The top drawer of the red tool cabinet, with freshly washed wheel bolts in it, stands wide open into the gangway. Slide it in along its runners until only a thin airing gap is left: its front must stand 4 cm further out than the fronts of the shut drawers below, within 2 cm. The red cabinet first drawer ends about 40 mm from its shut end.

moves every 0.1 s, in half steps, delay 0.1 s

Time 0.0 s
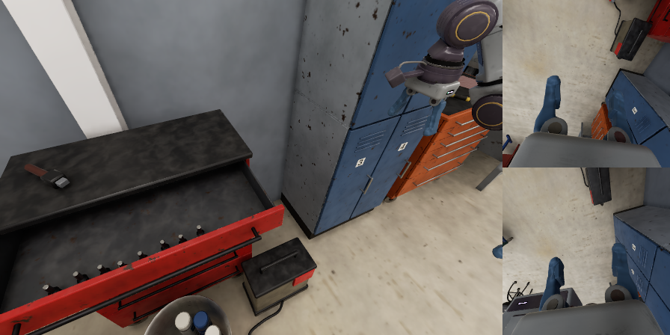C543 R581567354500600500457500590072e617512396 L598586280500600500457500590072e655514261

hold
B504498500
B514492500
B528484500
B540477500
B547472500
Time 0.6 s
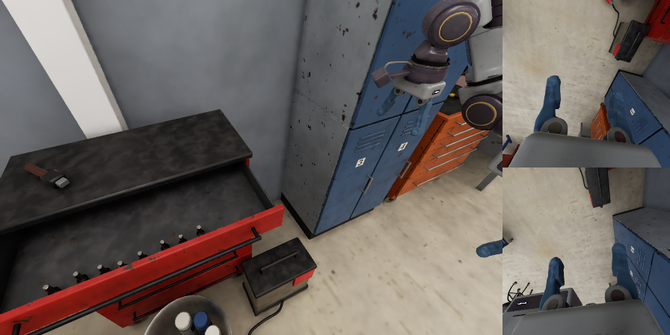C543 R569567355500600500457500590072e606512396 L587586281500600500457500590072e643514262

B549471500
B547473500
B539477500
B528484500
B513492500
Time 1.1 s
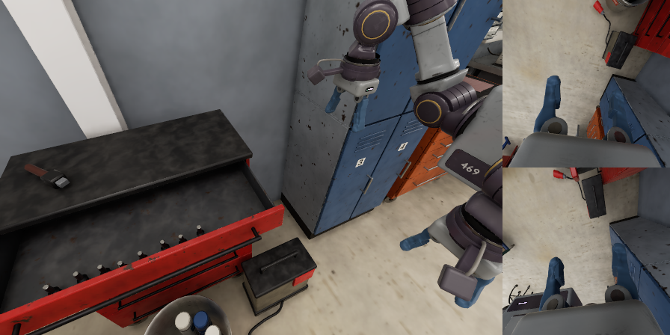C543 R543567357500600500457500590072e580512399 L560586283500600500457500590072e617514264

hold
hold
hold
hold
hold
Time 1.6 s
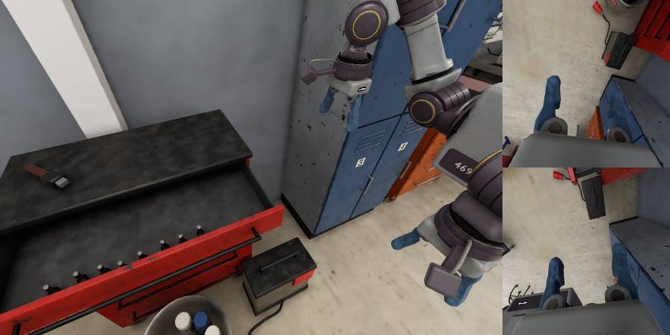C543 R542567357500600500457500590072e579512399 L560586283500600500457500590072e617514264

R494510491499500502471
R484522479500500506460e494500493
R471548458497500511460e478506487
R457568439496498517460e461514477
R445588423495498520460
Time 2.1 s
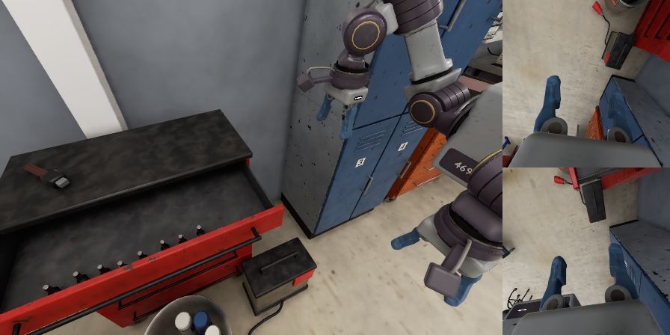C543 R539573352496600500457498590055e576513397 L560586284500600500457500590072e616514264

R439596415494498524460
R435602409492498525460
R433606408491498527463
R431606408491498527500
R429608411491498527500
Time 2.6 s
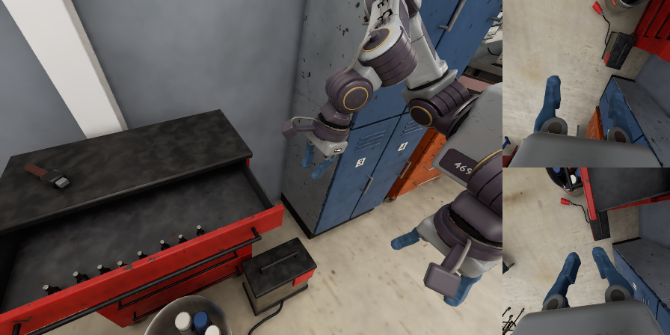C543 R526593336480598497456494590010e563519385 L560586284500600500457500590072e616514264

R428608413492498527500
R427608416492498527500
R425610418493498529500
R424610423493498529500
R421612427493498529500
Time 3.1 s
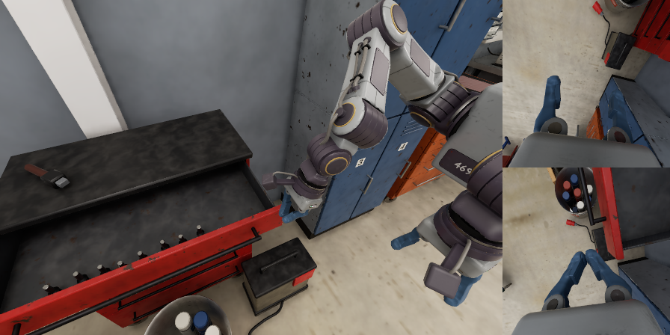C543 R511614320464593493457490590000e553530367 L560586284500600500457500590072e616514264

R419610434492498527500
R421604448492498525500
R428592463493498522500
R441572480495498520500
R457550493
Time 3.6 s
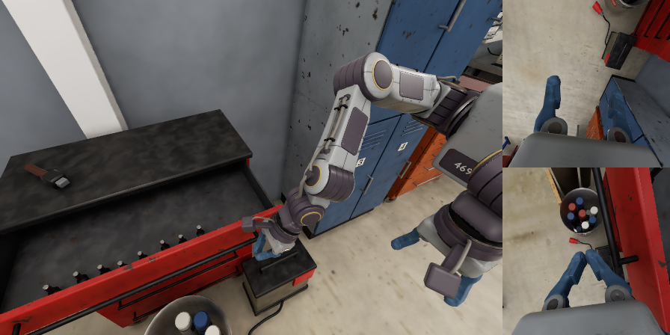C543 R497633310451586489457487590000e548547354 L560586283500600500457500590072e616514264

R473528499
hold
hold
R498502501501500502500
hold
